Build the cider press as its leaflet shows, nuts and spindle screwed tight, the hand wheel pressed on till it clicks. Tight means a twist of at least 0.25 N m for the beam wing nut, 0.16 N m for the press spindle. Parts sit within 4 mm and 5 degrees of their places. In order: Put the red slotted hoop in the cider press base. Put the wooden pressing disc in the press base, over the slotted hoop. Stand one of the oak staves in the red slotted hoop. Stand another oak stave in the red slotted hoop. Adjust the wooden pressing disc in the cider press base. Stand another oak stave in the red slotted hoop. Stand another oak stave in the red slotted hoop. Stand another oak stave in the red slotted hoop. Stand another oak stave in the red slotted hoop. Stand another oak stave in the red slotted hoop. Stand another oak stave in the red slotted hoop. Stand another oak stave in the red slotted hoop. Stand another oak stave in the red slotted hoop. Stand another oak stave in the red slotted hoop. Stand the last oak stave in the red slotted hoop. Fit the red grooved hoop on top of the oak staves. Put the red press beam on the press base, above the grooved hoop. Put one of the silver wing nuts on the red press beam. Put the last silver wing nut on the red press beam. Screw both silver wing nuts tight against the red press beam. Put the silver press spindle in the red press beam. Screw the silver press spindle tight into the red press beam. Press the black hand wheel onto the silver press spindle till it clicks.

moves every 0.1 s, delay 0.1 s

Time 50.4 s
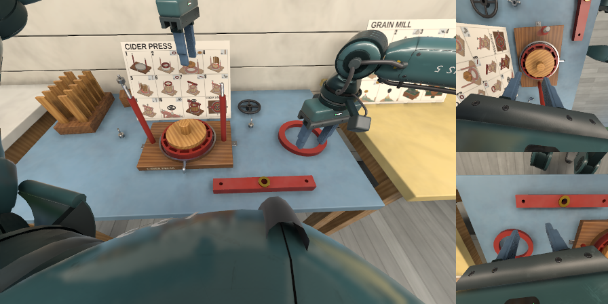C551 R555588326500600500404500473054e613523280 L474552371500600500476500403043e422511319 E514551

B466537443
B465539440
B465540439
B464541438
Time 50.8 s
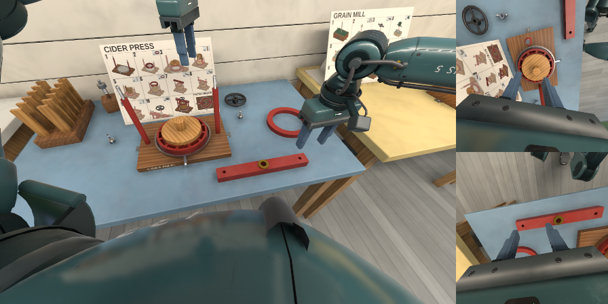C551 R555588326500600500404500473054e613523281 L474552371500600500476500403043e422511319 E514551

B463541437
B462541436
B462542435
B463542435
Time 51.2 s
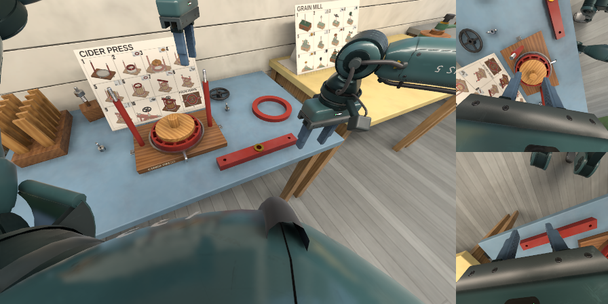C551 R555588326500600500404500473054e613523281 L474552371500600500476500403043e422511319 E514551

B463542436
B463541437
B464540438
B464540439
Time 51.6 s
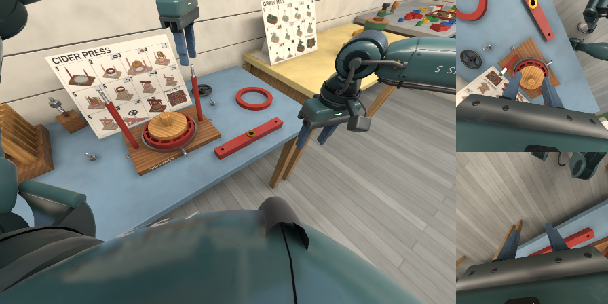C551 R555588326500600500404500473054e613523281 L474552371500600500476500403043e422511319 E514551

B465539441
B466537443
B468535445
B469534447
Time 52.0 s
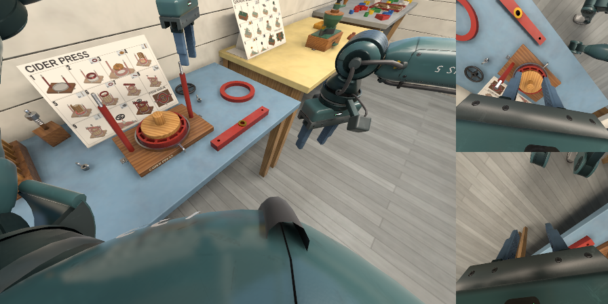C551 R555588326500600500404500473054e612523277 L474552371500600500476500403043e422511319 E514551

B471532450
B472530453
B474528457
B476526460
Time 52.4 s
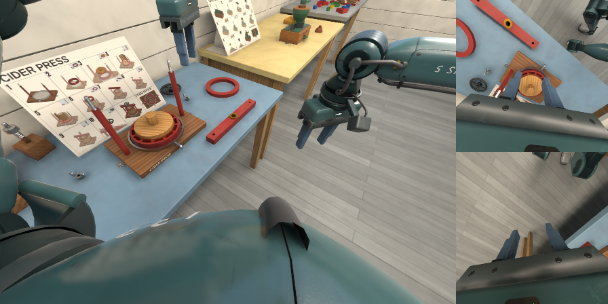C551 R555588326500600500404500473054e613523280 L474552371500600500476500403043e422511319 E514551

B479523464
B481520468
B483518472
B485515476
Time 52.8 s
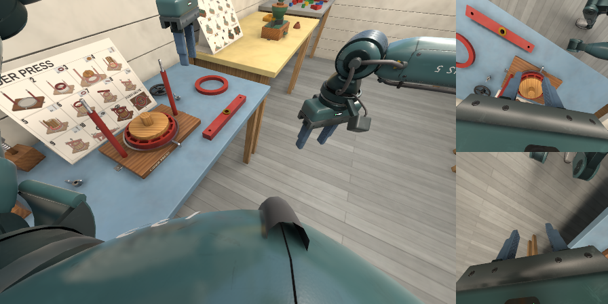C551 R555588326500600500404500473054e612523279 L474552371500600500476500403043e422511319 E514551

B488512480
B491509484
B493507489
B496504494
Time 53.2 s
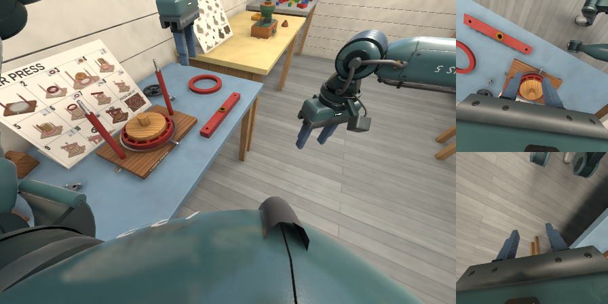C551 R555588326500600500404500473054e612523278 L474552371500600500476500403043e422511319 E514551

hold
hold
hold
hold
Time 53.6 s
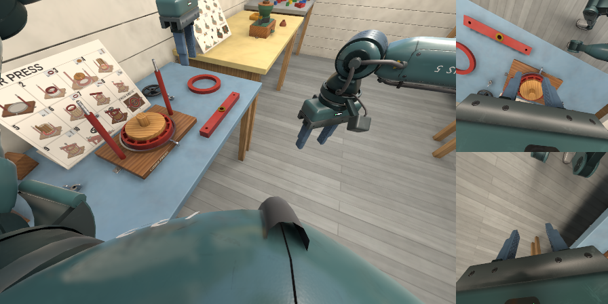C551 R555588326500600500404500473054e612523277 L474552371500600500476500403043e422511319 E514551

hold
R500504500e500504500 L500504500e500504500
R500511500e500511500 L500511500e500511500
R500518500e500518500 L500518500e500518500
R500519500e500519500 L500519500e500519500
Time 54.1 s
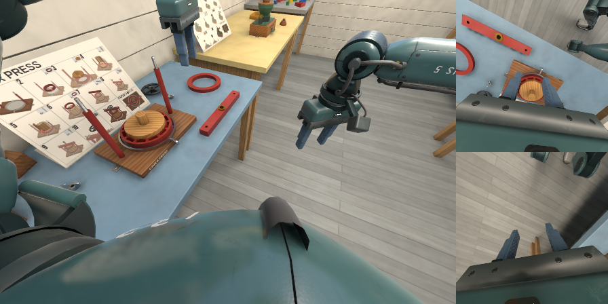C551 R555588326500600500404500473054e612522277 L474553371500600500476500403043e422510319 E514551

R500514500e500515500 L500514500e500515500
R500506500 L500506500
hold
hold
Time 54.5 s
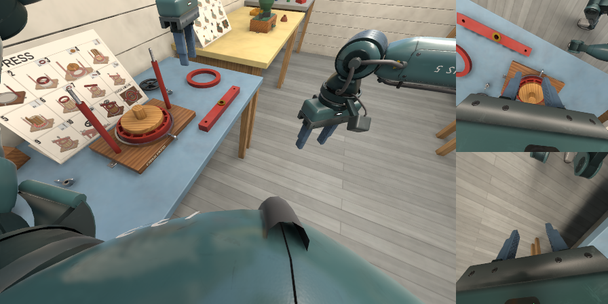C551 R555588326500600500404500473054e612523277 L474552371500600500476500403043e422512319 E514551

hold
hold
R500499500 L500499500
R500495500e500495500 L500495500e500495500
R500487500e500487500 L500487500e500487500
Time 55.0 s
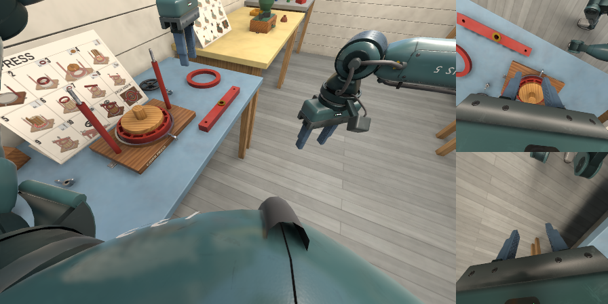C551 R555588326500600500404500473054e612523277 L474553371500600500476500403043e422512319 E514551

R500480500e500480500 L500480500e500480500
R500479500e500479500 L500479500e500479500
R500484500e500483500 L500484500e500483500
R500492500e500491500 L500492500e500491500
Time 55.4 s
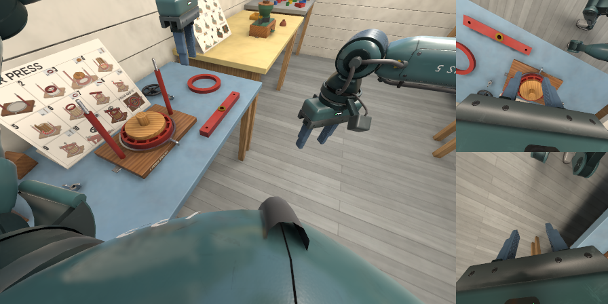C551 R555588326500600500404500473054e612524277 L474552371500600500476500403043e422512319 E514551

hold
hold
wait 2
B501501499
B504507496
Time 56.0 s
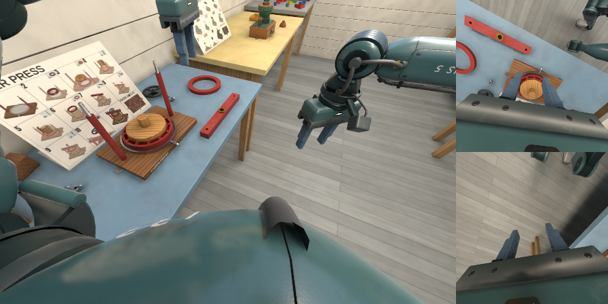C551 R555588326500600500404500473054e612523277 L474552371500600500476500403043e422511319 E514551

B508513493
B510517491
B508513493
hold
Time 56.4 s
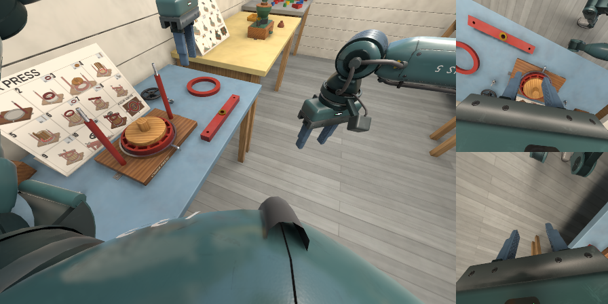C551 R555588326500600500404500473054e612523276 L474553371500600500476500403043e423511318 E514551

hold
hold
hold
hold
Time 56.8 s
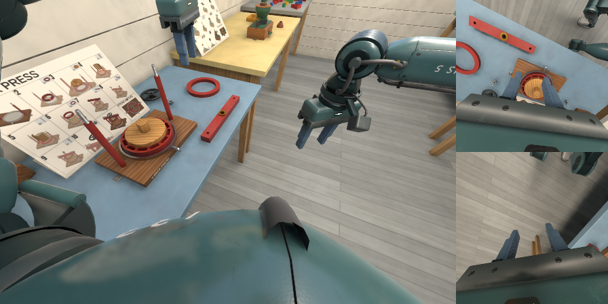C551 R555588326500600500404500473054e612523277 L474552371500600500476500403043e422511319 E514551

hold
L488500487499496500484
L474500473498491500500
L462500462498486500500
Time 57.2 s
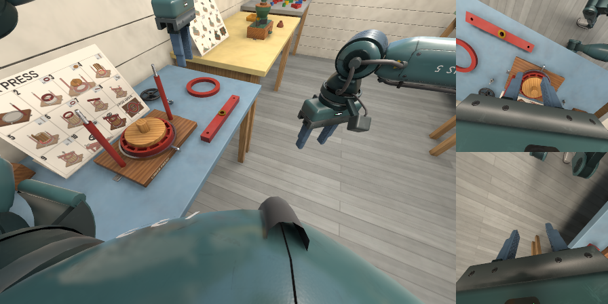C551 R555588326500600500404500473054e611523277 L470553367500600499480499402034e419511318 E514551

L457500455498484499500
L455500452499483498500
L454500452499483497500
L453502454499483496500e452522455
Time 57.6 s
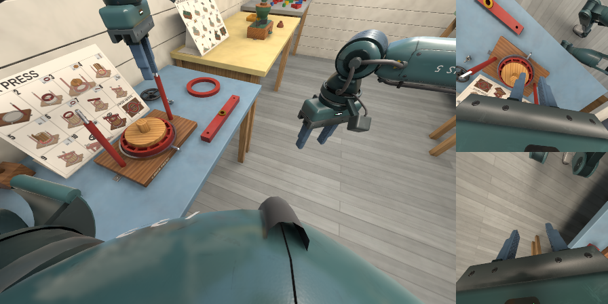C551 R555588326500600500404500473054e612523277 L452553348503600498504498400027e397515305 E514551

L452506455499483497500
L450509457498483497500
L451511462498484498500
L465509475498488500500
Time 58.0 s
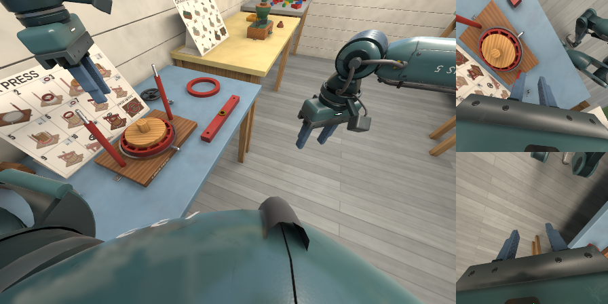C551 R555588326500600500404500473054e612523277 L431556329509600499529496404027e378528285 E514551

L481506486498493501500
L489504492498496501500
L489504493499497501500
L489505494499497501500
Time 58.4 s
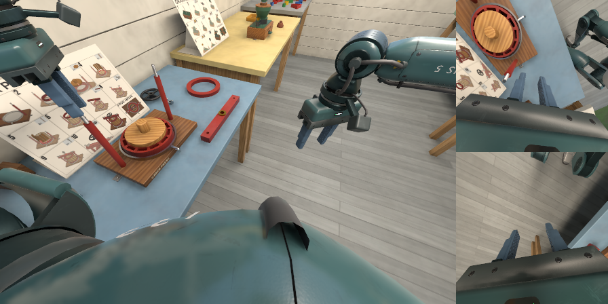C551 R555588326500600500404500473054e612523277 L422558323508600498539495408027e373537275 E514551

L489504494499497501500
Re500500499 L490504493499497501500e497503489
Re500500499 L489504493499497501500e496499486
L488505492498496501500
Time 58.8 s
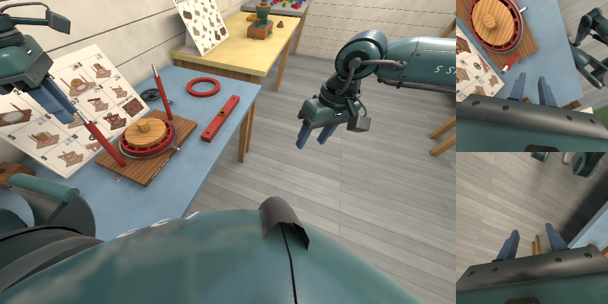C551 R555588326500600500404500473054e612523277 L418560320507600497543494410027e372540271 E514551

L486505491499495501500
Re500500500 L472510483498491503500e494502467
Re500500500 L455518473497486505500e494498447
L446522467495484507500e498487436
